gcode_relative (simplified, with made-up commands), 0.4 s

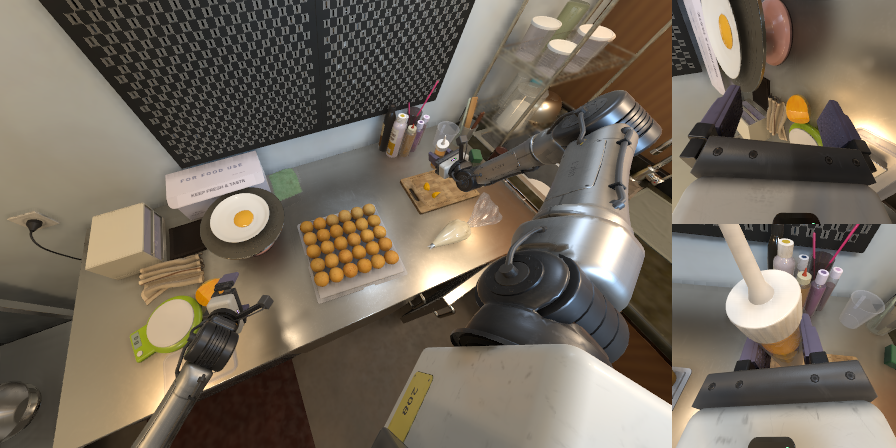R 294 -789 1038, 84 -49 -25, -43 -87 26, 36. L 496 9 1020, 57 -48 -67, -52 43 -74, 94. Base. Head -52 61. Camera 200 -52 1641, 30 -39 -87, -79 -61 0

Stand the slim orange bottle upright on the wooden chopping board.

T1 G91 G1 X-51.6 Y-59.8 Z-36.1 A8.7 B-1.9 C-7.7 S34.0
